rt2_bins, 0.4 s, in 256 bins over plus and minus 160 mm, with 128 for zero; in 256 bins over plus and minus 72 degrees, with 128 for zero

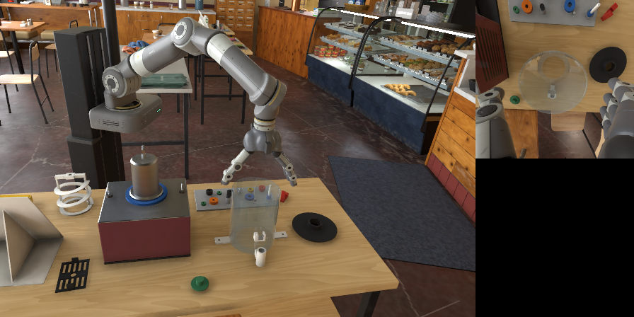R 683 -321 239, 0 0 -100, 92 40 0, 152, tips 0 -105 168, 30 104 170, 0 103 170, -30 104 170. Base. Camera 782 -1232 787, -16 87 -47, 97 21 6

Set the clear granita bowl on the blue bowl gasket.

0 129 128 107 128 128 128 0 128 128 128 128 128 128 128 128 128 128 128 128 128 128 128
